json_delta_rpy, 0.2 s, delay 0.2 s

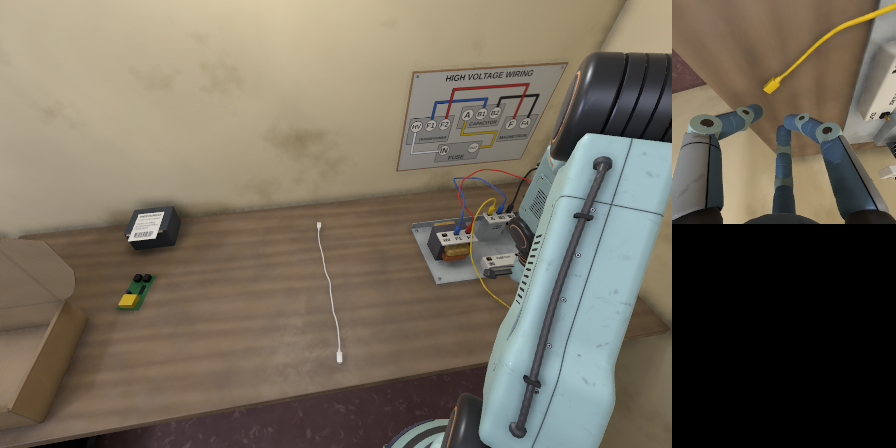R 120 -464 77, -22 -30 -93, 37 -90 21, 19, tips 0 -36 147, 7 4 147, -7 4 147. Base. Head -33 45. Camera 40 165 742, 59 -39 -71, -55 -83 0

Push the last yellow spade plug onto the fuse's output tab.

{"arm": {"position": {"x": 0.4, "y": -0.3, "z": -5.5}, "rotation": {"roll": 3.8, "pitch": -1.9, "yaw": -5.0}}}
